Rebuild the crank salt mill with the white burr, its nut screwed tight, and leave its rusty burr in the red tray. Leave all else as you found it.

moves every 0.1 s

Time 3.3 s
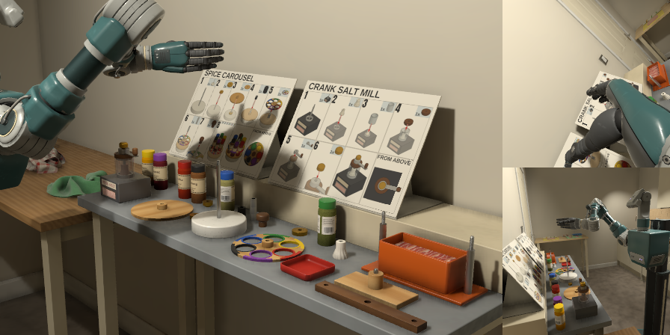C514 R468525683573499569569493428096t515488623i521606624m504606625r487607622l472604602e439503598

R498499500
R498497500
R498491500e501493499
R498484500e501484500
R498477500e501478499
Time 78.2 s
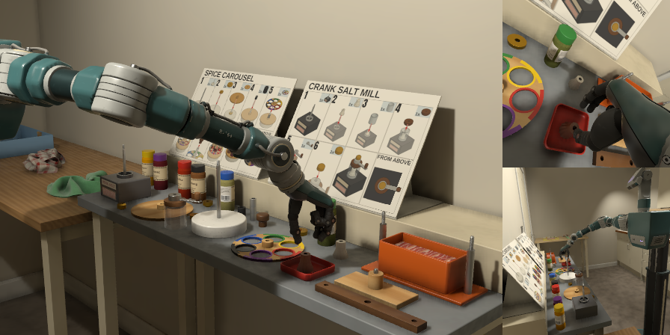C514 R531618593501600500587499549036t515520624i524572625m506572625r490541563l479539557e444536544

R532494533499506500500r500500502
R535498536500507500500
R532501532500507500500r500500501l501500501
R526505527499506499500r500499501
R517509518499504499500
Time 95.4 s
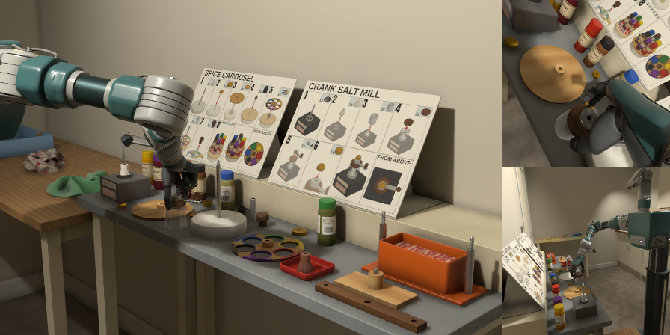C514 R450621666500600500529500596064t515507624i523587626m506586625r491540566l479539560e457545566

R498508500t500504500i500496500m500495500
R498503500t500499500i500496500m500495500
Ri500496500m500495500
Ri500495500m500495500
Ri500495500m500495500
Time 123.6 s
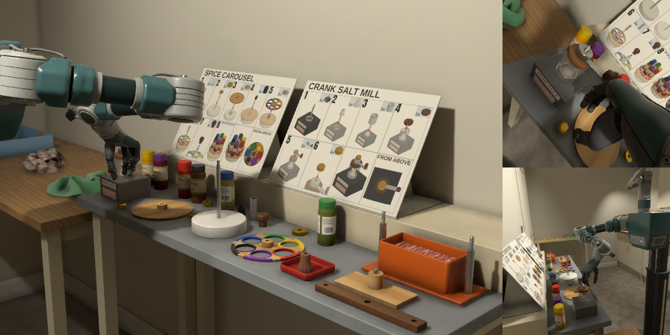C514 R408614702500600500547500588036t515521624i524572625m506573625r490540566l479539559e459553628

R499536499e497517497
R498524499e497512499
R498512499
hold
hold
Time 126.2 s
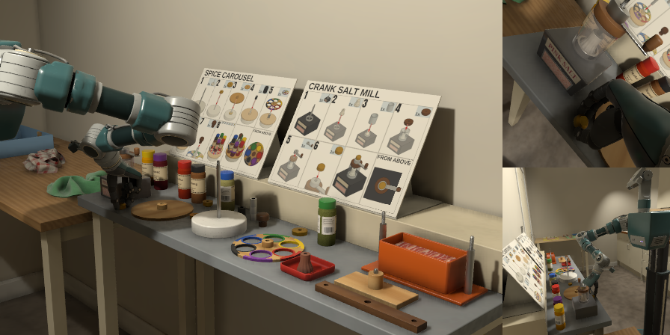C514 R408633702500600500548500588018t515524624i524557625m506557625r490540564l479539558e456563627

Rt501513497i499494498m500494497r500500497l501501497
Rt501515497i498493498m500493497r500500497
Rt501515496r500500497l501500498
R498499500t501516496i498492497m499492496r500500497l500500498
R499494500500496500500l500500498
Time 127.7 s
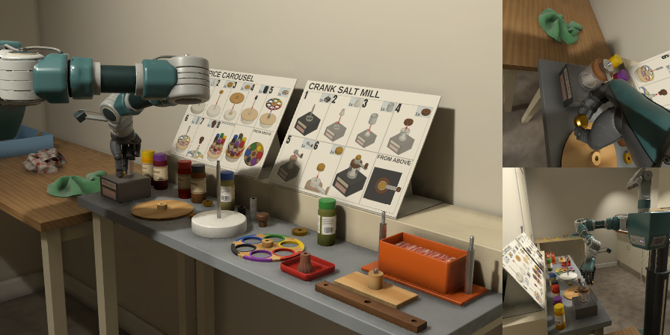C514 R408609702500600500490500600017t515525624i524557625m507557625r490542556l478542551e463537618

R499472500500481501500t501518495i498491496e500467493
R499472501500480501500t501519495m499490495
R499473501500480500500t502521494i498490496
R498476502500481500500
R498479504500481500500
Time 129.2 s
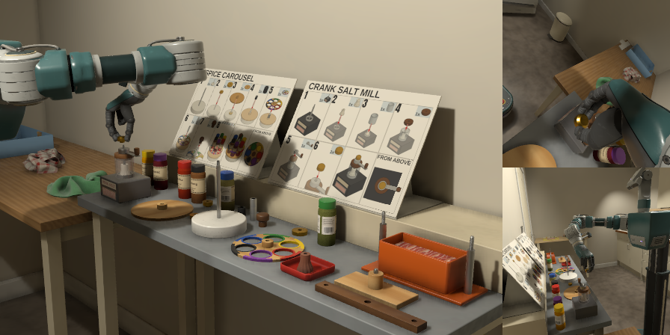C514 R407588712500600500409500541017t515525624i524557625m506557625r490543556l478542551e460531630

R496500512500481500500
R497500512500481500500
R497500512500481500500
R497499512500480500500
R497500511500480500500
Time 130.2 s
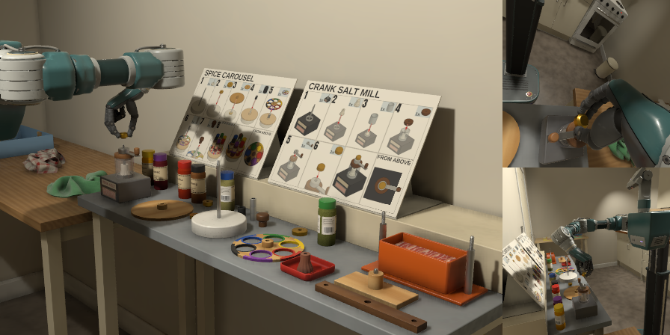C514 R405588724499600500404499474017t515525624i524557625m506557625r490543556l478542551e445536656

R497500512500480499500e475500527
R497500512500480500500
R497501511500481500500
R497504510500483499500
R498509507500487499500
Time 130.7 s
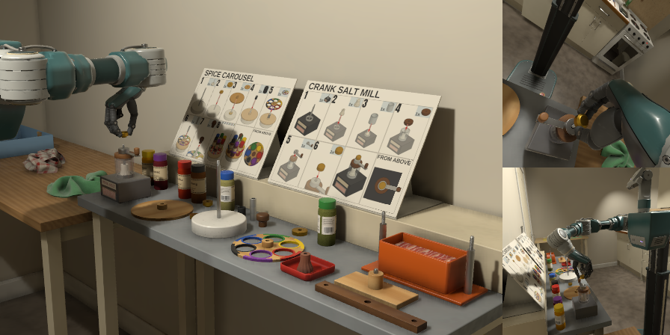C514 R404588730499600500416500445017t515525624i524557625m506557625r490543556l478542551e432536668

R498511504500492499500
R499508501
hold
R499500499500500500500
hold
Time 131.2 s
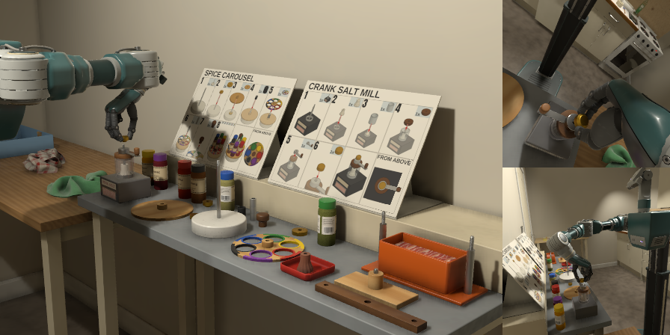C514 R404592732500600500422500437017t515525624i524557625m506557625r490543556l478542551e428538671

hold
Rt502522493i498489496m500488494
R498500498t502524493
R497501497i498488496
hold
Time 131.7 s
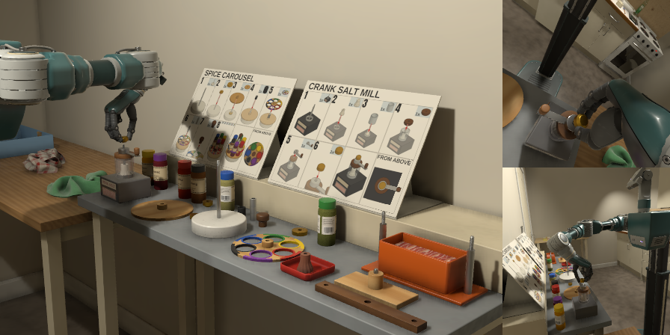C514 R404592731500600500422500437017t515525624i524556625m508557625r490543556l478542551e428538670

R499501498
hold
R499501498
hold
R498501498
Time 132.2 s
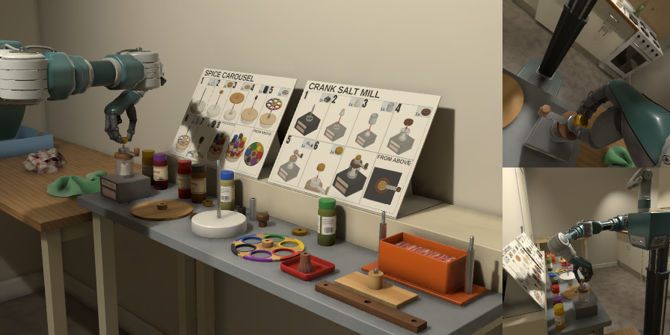C514 R404593731500600500422500437017t515525624i525556625m508557625r490543556l478542551e429539670

R497501499
R497501500
R498501501t503525492
R500501501
R500501500
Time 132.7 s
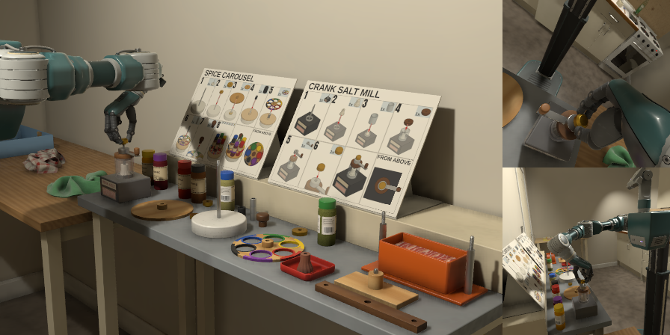C514 R403594731500600500422500437016t515525624i525556625m508557625r490543556l478542551e428539670

R500501500
R500501499
R501501498
R500501498
R500501498
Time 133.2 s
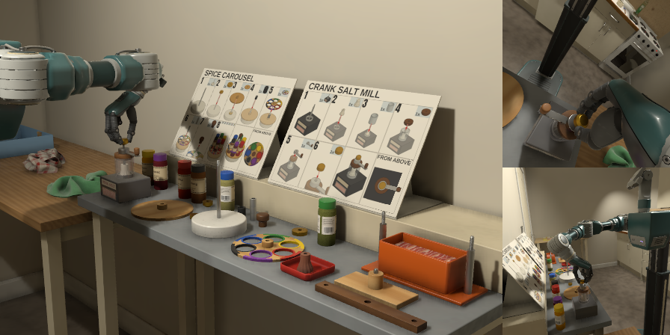C514 R404594731500600500422500437016t515525624i525556625m508557625r490543556l478542551e428539670

R499501498
R498501499t504524493i496488495m498487494
hold
hold
R499501499
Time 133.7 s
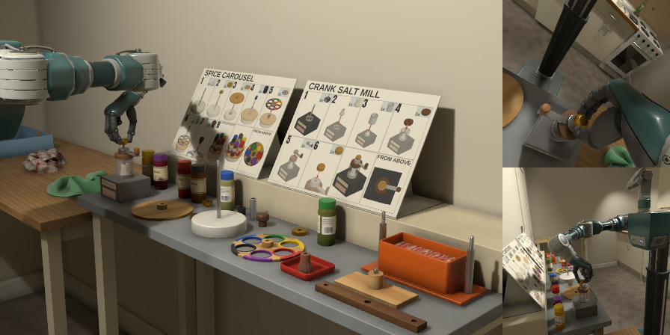C514 R404594731500600500422500437017t517525624i523557625m507556625r490543556l478542551e428539670

hold
hold
hold
hold
R499500499t501525492i498488495m498489494
R499499499
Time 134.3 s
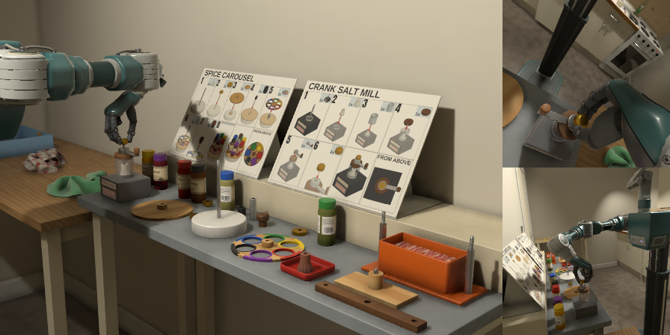C514 R404594731500600500422500437016t517525624i523557625m506556625r490543556l478542551e428540670

hold
R498498499t500517495i499491496m501492496
Rt500516496m501493497
Rt499517496
R499500499i498492497
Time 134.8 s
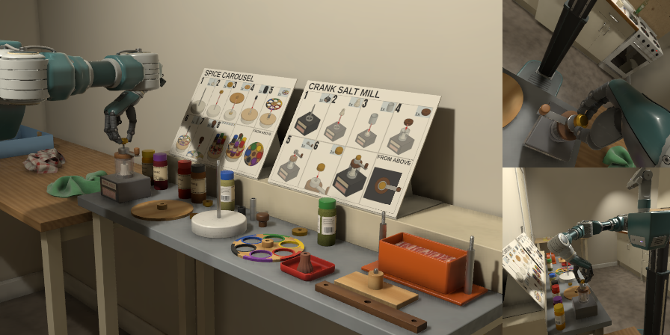C514 R403594731500600500422500437017t516524624i524557625m506557625r490543556l478542551e429539670

R499501500
R499502499
R498502499
Rt502519495m500491496
R499501500
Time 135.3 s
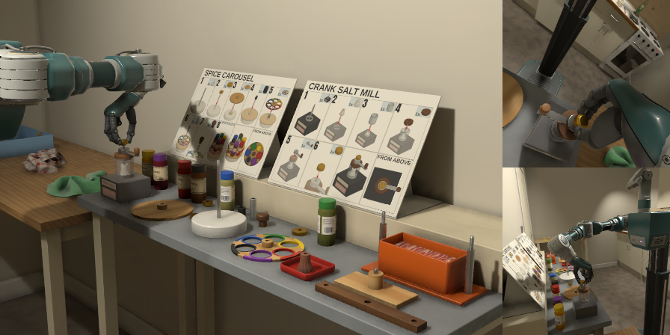C514 R403594731500600500422500437017t515525624i523557625m506557625r490543556l478542551e428540670

R499501499i498491497
R499502499t501520494m499490495
Rt501521494
R499501499i499490496
R499501499t501521494m499489495
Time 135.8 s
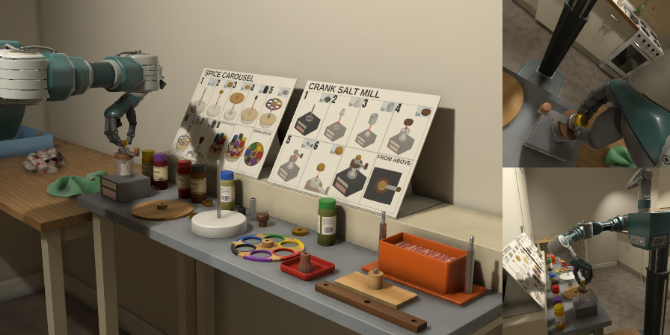C514 R403595731500600500422500437017t515525624i524557625m506557625r490543556l478542551e428540670

R499502499i498489496
Rt502522494
R499502499t502522493m500489494
Rt502524492i497488495m500489494
R499502500
R499503500499500501500
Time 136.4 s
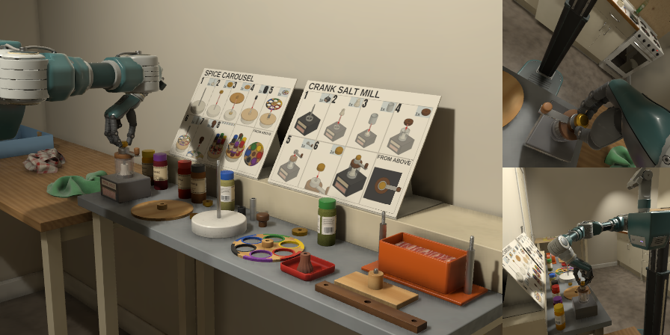C514 R404596731500600500422500437016t515526624i523557625m506556625r490543556l478542551e428541670

hold
R499502500499501501500
hold
R498502499
R498501499500500500500
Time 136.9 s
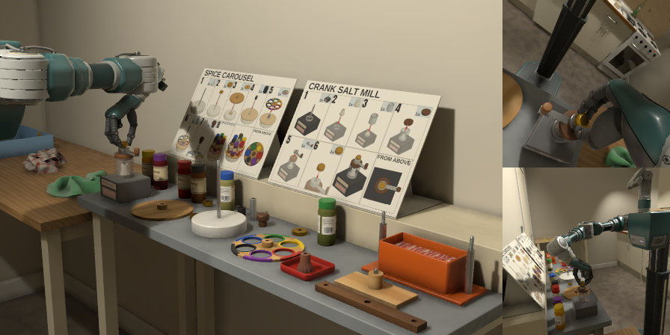C514 R404596731498600499422498438016t514526624i523557625m506557625r490543556l478542551e428541671

R499499500
hold
hold
hold
hold
R498500500500521499500t502522494i498489496
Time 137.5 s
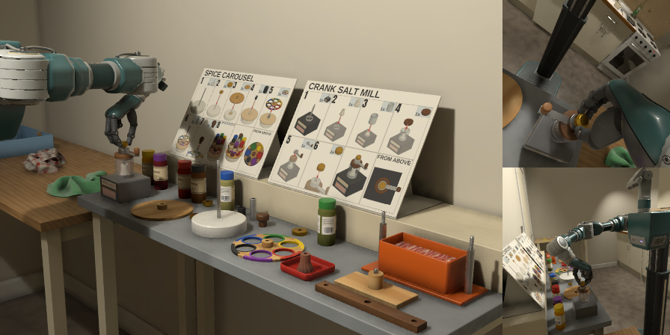C514 R404596731498600498421498439016t515526624i523557625m506557625r490543556l478542551e427541671

R498501501500542498500t502519495i498490496m500491496e535502473
R499501501500553499500t501518496i498491497m500492497
R499501501499554499500t501516496m500493497
R499501502499554499500e535498460
R500502502500553499500t502515496i499492497e530489462
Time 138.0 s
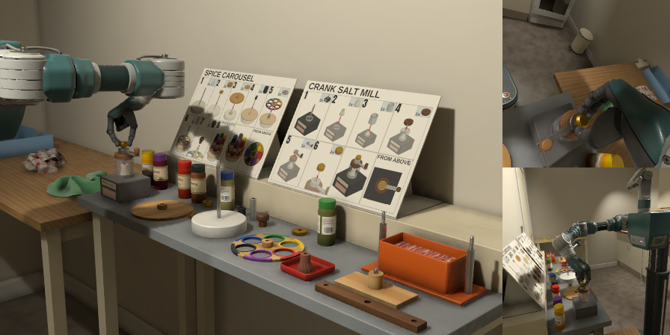C514 R403596732499600498403500526017t514525624i523557625m507557625r490543556l478542551e446542654

R500502501500551499500m499493497
R500501501500549499500t502514496
R500501501500543499500t502514497e507460486
R501501500500537499500i498493498m500494498
R501501500500533499500e492453501
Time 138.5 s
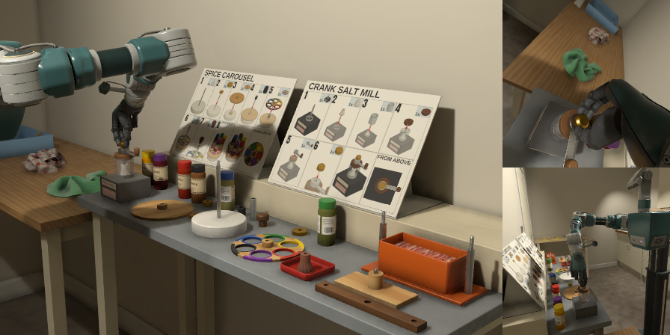C514 R404596733498600499448500586017t514525624i524557625m506557625r490543556l478542551e453525644

R501501500500532499500
R501501500499531499500e488470507
R500501500499530499500e496494504
R500501500499530499500e503516503
R501501500499537499500e504529506
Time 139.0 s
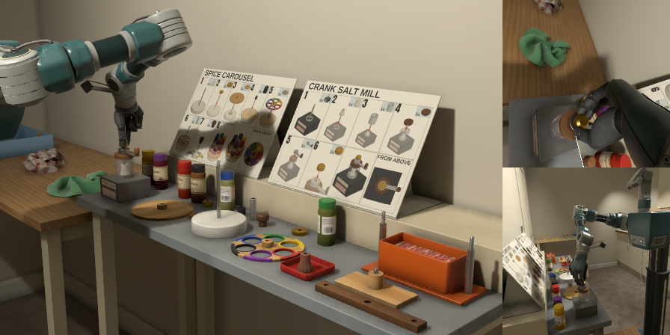C514 R404596733498600499499501600017t514525624i524557625m506557625r490543556l478542551e450515645

R501501499499546499500
R501501499499552498500i498493497
R501501499499554498500m500495498
R501500499499555498500e472506535
R500500498498554498500t502513497i499494498
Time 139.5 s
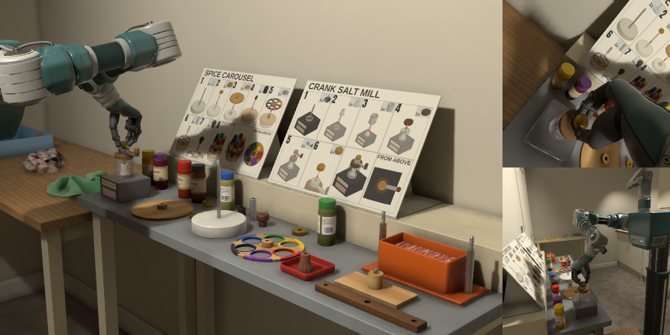C514 R406596733498600500573502569017t514524624i524556625m506556625r490543556l478542551e442522657

R499500498499540498500t501506499i499498499m500498499e475504526
R499500499500520498500t501500500i500501500m499500500
R498499499500490498500t501499500i500502500m500501500
R498499499500463499500t501499500i500502500m500502500
R498499499499447500500t501499500i500503500m500503500e530492466
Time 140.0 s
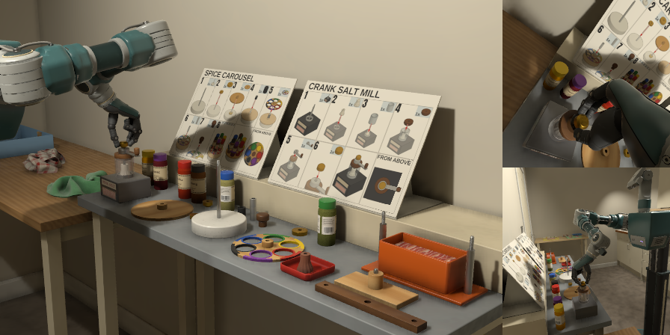C514 R405596732500600500574500567022t515521625i524558625m506558625r490543556l478542551e440522660

R498499499499442501500t500497500i500504500m500504500
R497498499500444501500t500496500e526498465
R496499499500448501500t500499500i500502500e519497472
R496499500500453501500t500501500e511491480
R497499500500460501500t500504500e506494488
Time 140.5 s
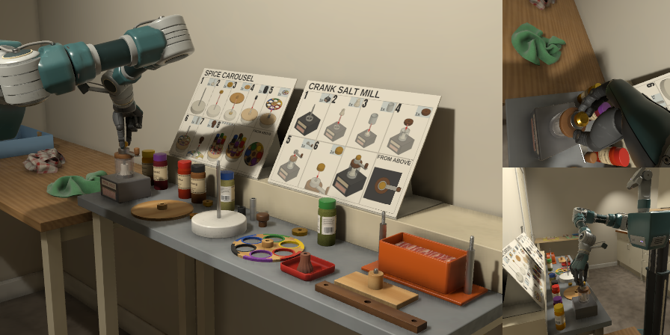C514 R405596732501600499492501600028t515520625i524563625m506562625r490543556l478542551e451518645

R498499501500466501500
R498499500500468501500
R498499500500468501500e509529494
R497499500500466501500e508548498
R497500499500464501500e504553502
